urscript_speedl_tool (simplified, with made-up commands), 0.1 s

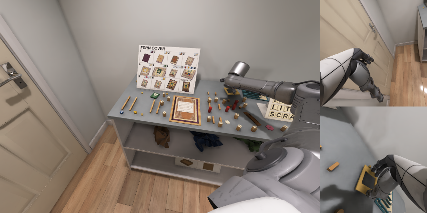R 501 496 745, 38 93 -1, 17 -5 98, 56, tips 12 13 134, 26 92 136, 7 80 134, -11 45 62. L -616 233 0, 0 100 0, 48 0 -88, 104, tips 9 10 133, 25 -112 135, 7 -113 135, -11 -113 131. Base. Head -29 41. Camera 535, 0 66 75, 100 0 0

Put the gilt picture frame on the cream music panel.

right: speedl(in_tool([-0.006, -0.019, -0.111, 0.00, 0.00, 0.00]), a=5)
right: rq_move(153)
right: set_thumb([0.000, 0.000, 0.000])
right: set_index([0.000, 0.000, 0.000])
right: set_middle([0.000, 0.000, 0.000])
right: set_ring([0.000, 0.000, 0.000])
left: speedl(in_tool([0.000, 0.000, 0.000, 0.00, 0.00, 0.00]), a=5)
left: rq_move(0)
left: set_thumb([0.000, 0.000, 0.000])
left: set_index([0.000, 0.000, 0.000])
left: set_middle([0.000, 0.000, 0.000])
left: set_ring([0.000, 0.000, 0.000])
set_base([0.000, 0.000, 0.00])
set_head([0.00, 0.00])
